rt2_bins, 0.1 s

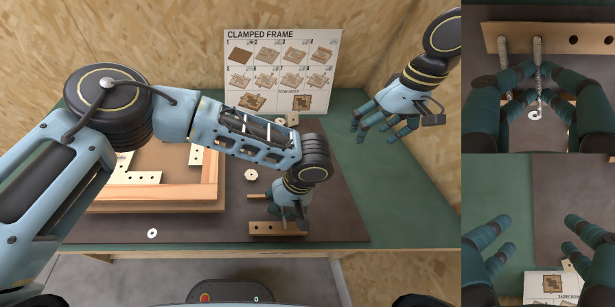R 447 -343 196, 0 0 -100, 0 100 0, 57, tips 19 -36 131, 19 36 131, -19 36 131, -19 -36 131. L 324 -138 43, 0 0 -100, -1 100 0, 2, tips 19 9 131, 19 -10 131, -19 -8 131, -19 11 130. Base. Head 0 52. Camera 129 -3 528, 61 0 -79, 0 -100 0

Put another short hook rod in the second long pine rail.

0 128 128 128 128 128 128 125 128 128 128 128 128 128 128 128 128 128 128 128 128 128 136 128 128 128 255 128 128 128 128 128 128 128 128 128 128 128 128 128 128 128 128 128
